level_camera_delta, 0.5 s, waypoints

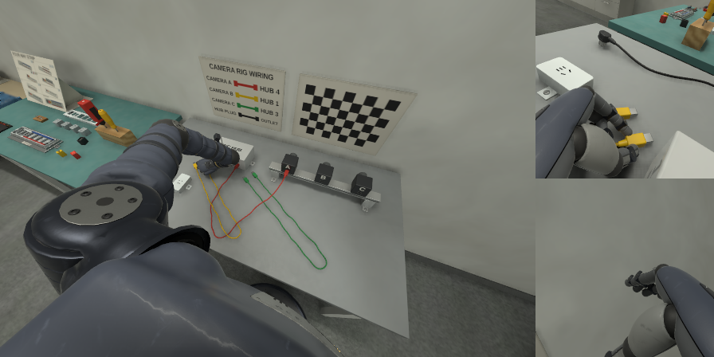R 525 238 111, 4 45 89, 91 -39 16, 96, tips 15 -12 123, 21 106 124, 4 106 125, -13 107 122, -28 104 102. L -323 678 611, -36 68 64, 87 0 49, 4, tips 15 -32 124, 16 -58 125, 7 -44 69, -10 -40 61, -21 -40 55. Base. Head 34 53. Camera 694, 0 80 60, 100 0 0

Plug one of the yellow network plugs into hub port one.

R500500500 L501486499500504500496t502485495i502516494m500500495r500500497l500499497 E500500
